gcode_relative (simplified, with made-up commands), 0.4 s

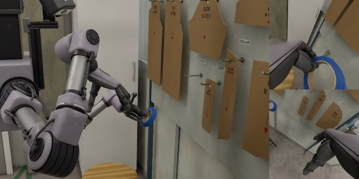R 312 -324 1280, 0 0 -100, 100 0 0, 96, tips 15 -12 123, 26 105 124, 5 106 125, -16 106 122, -40 102 103. L 645 265 998, 83 -4 -56, 6 -99 16, 10, tips 15 -34 124, 21 -58 125, 5 -59 125, -11 -53 122, -30 -54 109. Base. Camera 133 -1184 1597, 29 92 -28, 96 -30 1

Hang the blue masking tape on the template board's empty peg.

T2 G91 G1 X45.3 Y-27.7 Z79.1 A-2.1 B-12.1 C1.8 S0.0
